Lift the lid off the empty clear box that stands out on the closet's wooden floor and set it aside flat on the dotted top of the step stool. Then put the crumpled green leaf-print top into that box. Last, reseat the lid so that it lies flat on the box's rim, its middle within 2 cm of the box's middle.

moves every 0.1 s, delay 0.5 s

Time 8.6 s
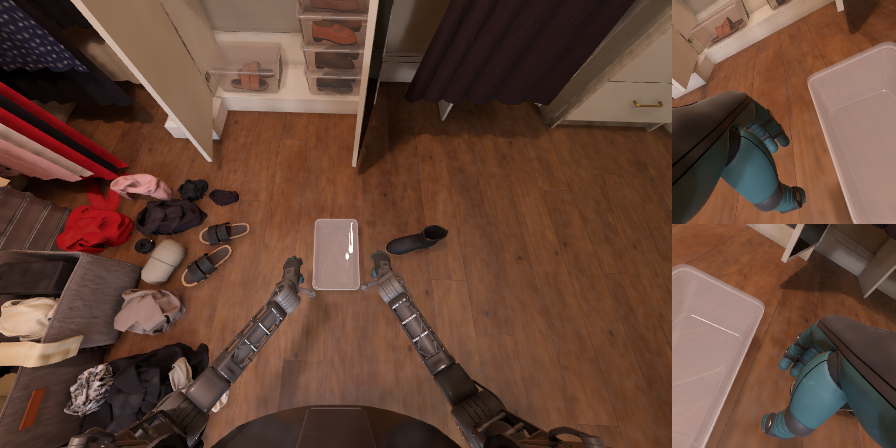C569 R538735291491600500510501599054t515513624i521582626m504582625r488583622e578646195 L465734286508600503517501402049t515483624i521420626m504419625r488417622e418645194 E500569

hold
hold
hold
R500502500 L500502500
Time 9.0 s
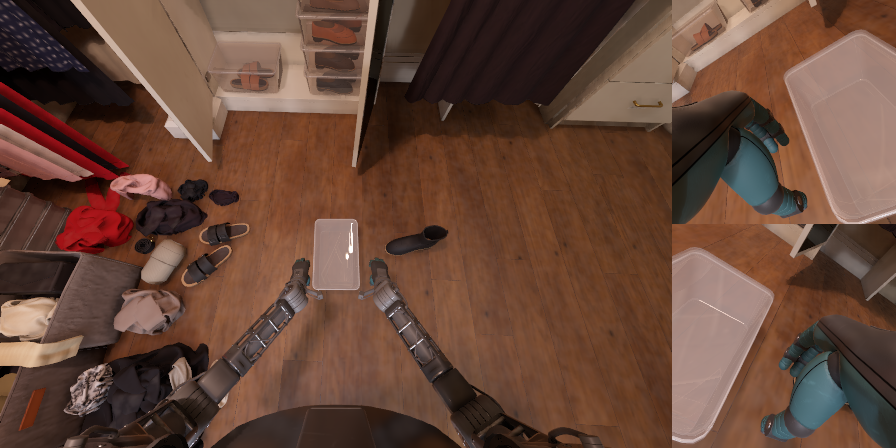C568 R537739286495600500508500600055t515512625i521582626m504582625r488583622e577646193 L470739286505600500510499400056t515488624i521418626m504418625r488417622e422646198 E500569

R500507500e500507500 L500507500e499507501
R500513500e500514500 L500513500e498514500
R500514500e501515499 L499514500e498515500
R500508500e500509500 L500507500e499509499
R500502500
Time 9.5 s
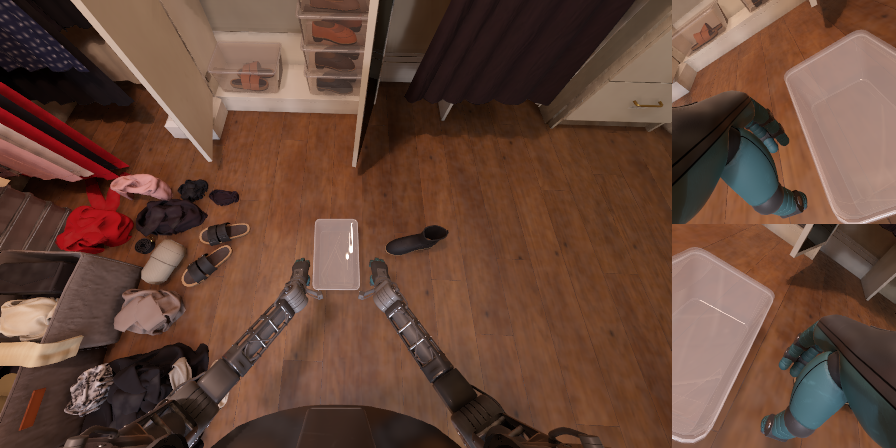C568 R538739286495600500508501600055t515512625i521582626m504582625r488583622e577646193 L470739286505600500510499400056t515488624i521418626m504418625r488417622e422646198 E500569

hold
R500500500
hold
L500501500
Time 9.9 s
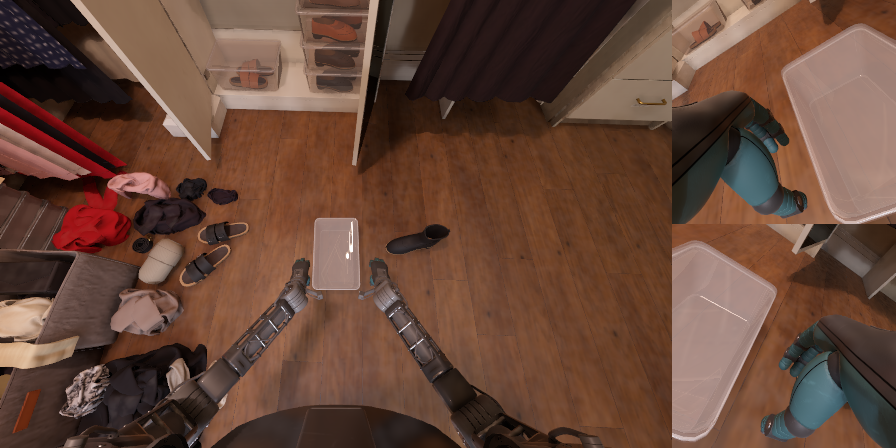C569 R538739286495600500508501600055t515512625i521582626m504582625r488583622e577646193 L470739286505600500510499400056t515488624i521418626m504418625r488417622e422646198 E500569

R498504500 L500504500
R496508500e499501507 L500509500500501500500
R493516501e499502514 L499516501
R492524501e497503519 L499524502
R491527501500501500500e489504519 L500527502
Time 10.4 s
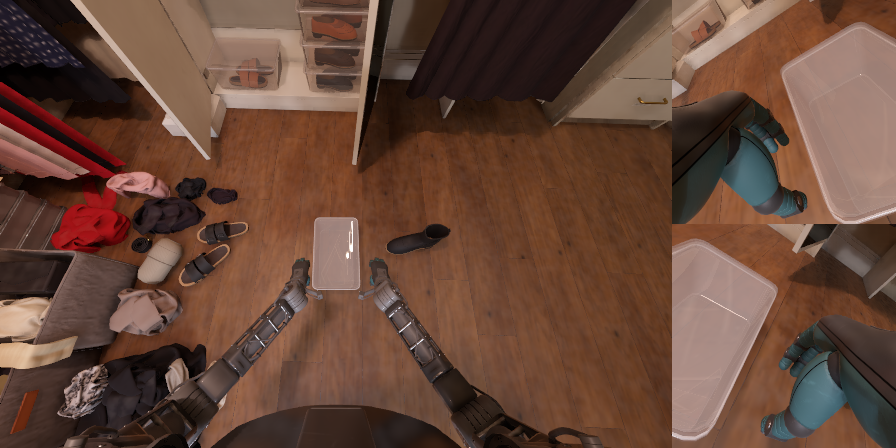C568 R537739286495600500508501600055t515512625i521582626m504582625r488583622e577646193 L470739286505600500510499400056t515488624i521418626m504418625r488417622e422646198 E500569

R491526501e483504516 L502526501
R491522500e481503512 L504522500501501500500
R491518499e482502510 L506518499
R494512500e487501508 L505512499500500500500
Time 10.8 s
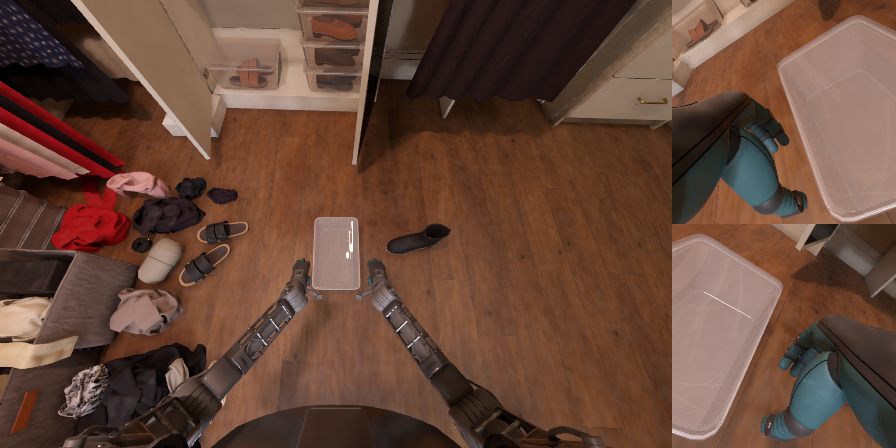C569 R535746286495600500508501600055t515512625i521582626m504582625r488583622e576647198 L470746286505600500509499400056t515488624i521418626m504418625r488417622e425647200 E500569

R496508500e492501506 L505508499
R499504500
hold
L500500500
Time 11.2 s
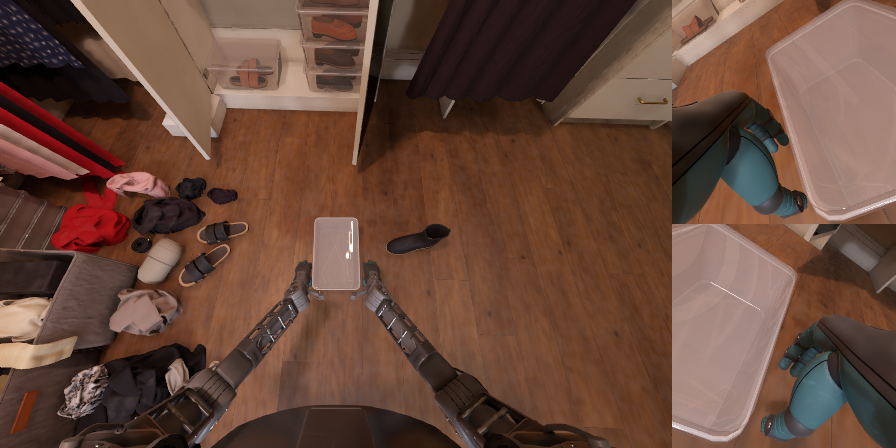C568 R531754286494600500509501600055t515512625i521582626m504582625r488583622e571648202 L470754286505600501508500400056t515488624i521418626m504418625r488417622e430648204 E500569

hold
R500500501
R499500501 L501500500
R497500501 L503500500
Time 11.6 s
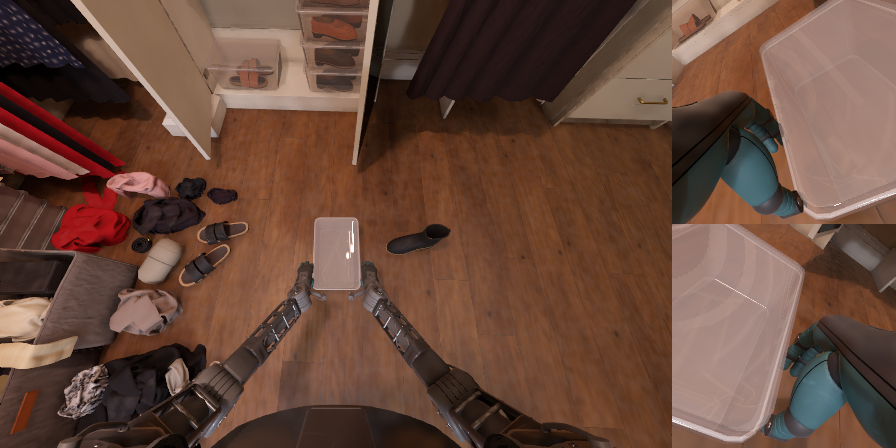C568 R530757286495600500509501600055t515512625i521582626m504582625r488583622e567648205 L472757286505600500509500400056t515489624i521418626m504418625r488417622e434648206 E500569

R496500500 L504500500
R497500500 L505500500
R497500500
L505500500
hold
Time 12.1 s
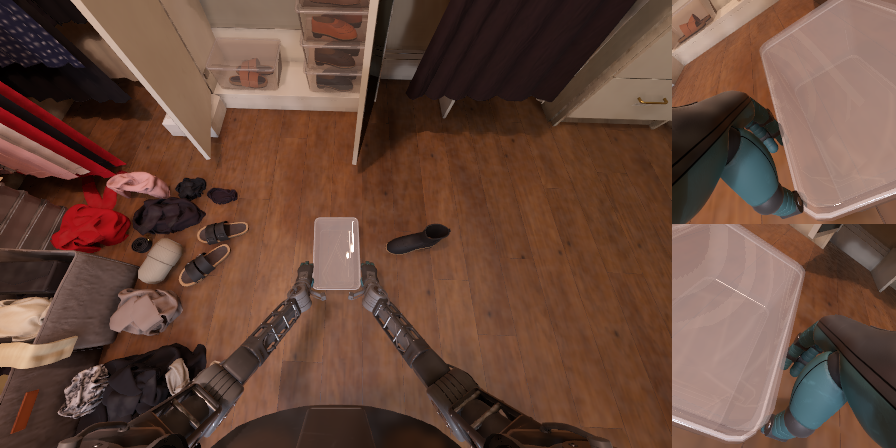C568 R530757286495600500509501600055t515512625i521582626m504582625r488583622e567648205 L472757286505600500508500400056t515489624i521418626m504418625r488417622e434648206 E500569

Rt503499500 Lt503500501i502501500
R498500500
Ri501500500
Rt504500500 Lt504500500
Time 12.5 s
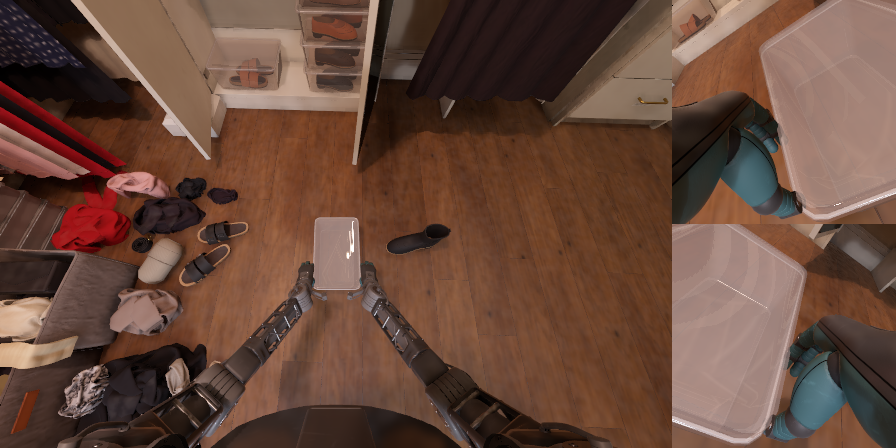C568 R529757286495600500509501600056t514512624i520582626m504582625r488583622e566648205 L473757286505600500509500400056t514489624i520417626m504418625r488417622e435648206 E500569

Ri502501499
R498499499 Li502501500
Lt504499500
R497499500t504499500 Li503501499
Ri501501501 L505498500t505499500
R497497501 L506497500
R497492501 L506493501t504500500
R496488500 L505488500i502501501
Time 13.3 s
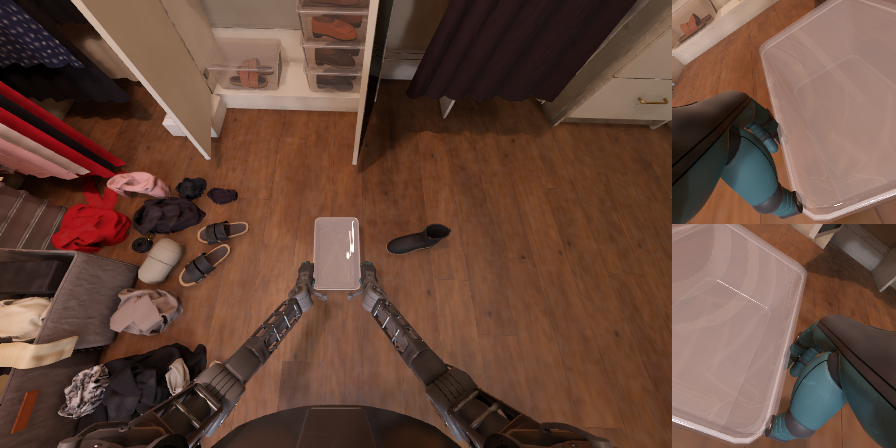C569 R529757286495600500509501600055t514512624i521582625m504582625r488583622e566648205 L473757286505600500509500400056t514489625i521418625m504418625r488417622e435648206 E500569

R495481500t504499501 L504481500i501501501
R495474500e515498489 L504474499
R495466499i502501500e520497488 L504466500
R496460499t505500500e520496486 L505460500
R496456499i502500500e519496485 L505455500
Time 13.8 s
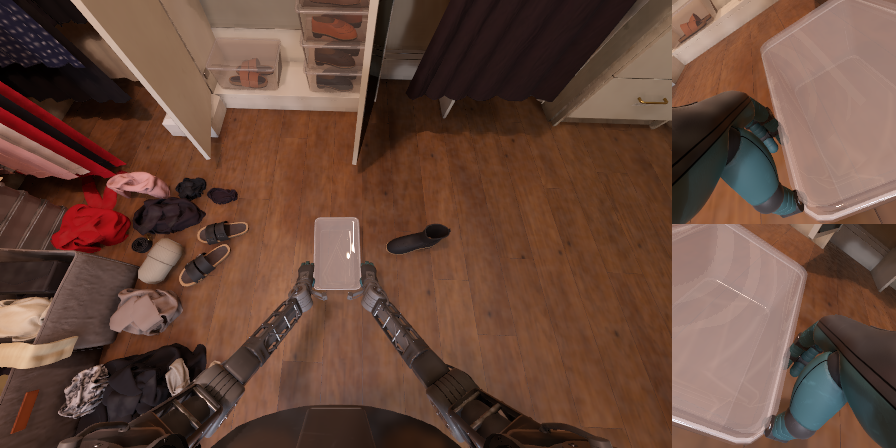C568 R529756286495600500509501600056t514511624i521582626m504582625r488583622e567648204 L473756286505600500509500400055t515488624i522418624m504418625r488417622e434648206 E500569

R495453500e517496487 L504453499t503500500
R495452500e515495489 L504452499
R495451499e513495490 L504451499
R496451500e512496492 L504451500
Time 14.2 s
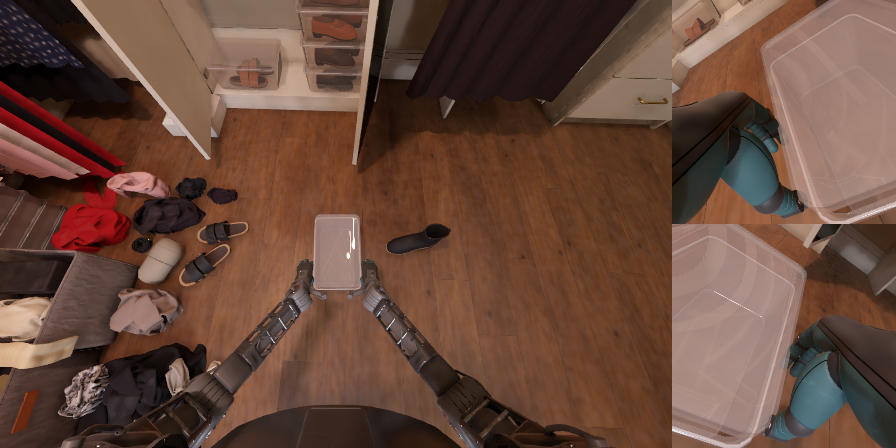C569 R529744286495600500509501600057t514511625i521583626m504582625r488583622e575647198 L473744286505600500509500400056t515488624i521418625m504418625r488417622e426647199 E500569

R496451500i501500500e510497494 L504451500
R496451499e508497496 L504451500i501500500
R496451499500500500500e506497497 L504451499t503501500
R496451499e504498499 L504452499500501500500
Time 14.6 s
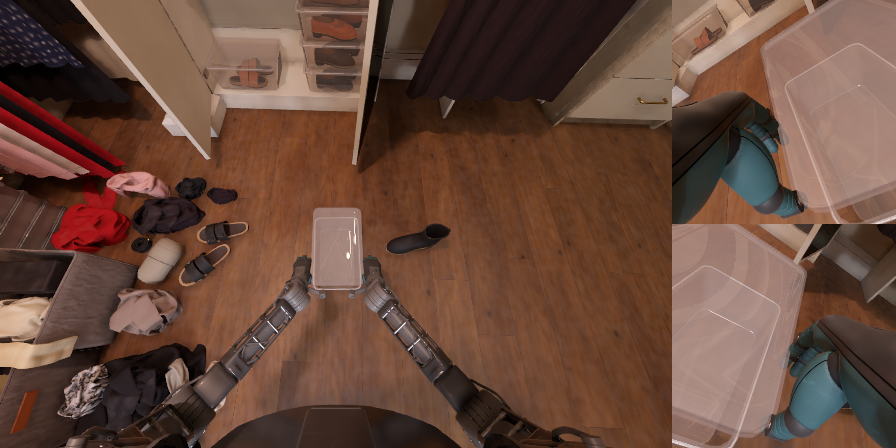C569 R529725286495600500509501600056t515511625i521583625m504582625r488583622e583645193 L473725286505600500509500400056t515489624i521418625m504418625r488417622e419645194 E500569

R496452499e503499501 L504452499
R496456500 L504455499
R497461500 L504460499t504500500
R497470500 L504470499
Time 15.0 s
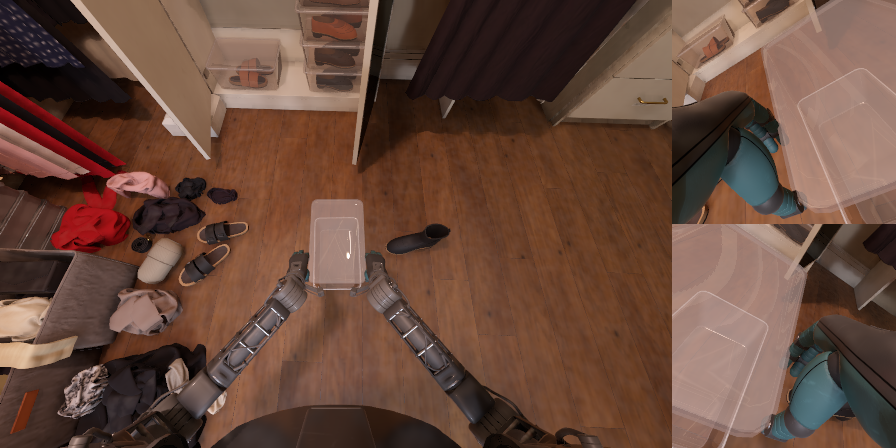C569 R529708287495600500509501600056t515511625i521582625m504582625r488583622e586644191 L473708286505600500509500400056t515489624i521418625m504418625r488417622e415644193 E500569

R497480499 L504480499
R496490499 L503490499
L503496499
Lt504501501
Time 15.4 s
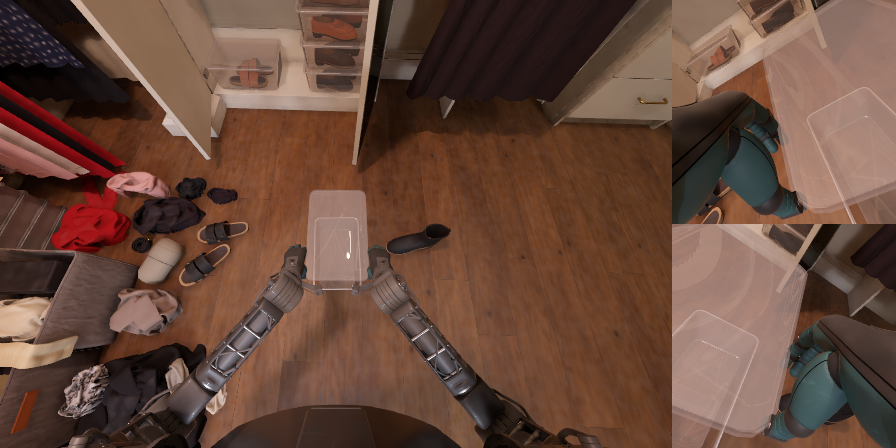C569 R529689286495600500509501600056t515511624i521582625m504582625r488583622e588643191 L473689286505600500509500400056t514489624i521418625m504418625r488417622e412643193 E500569

Ri501499500 L504499499
hold
B500500499
B499500497
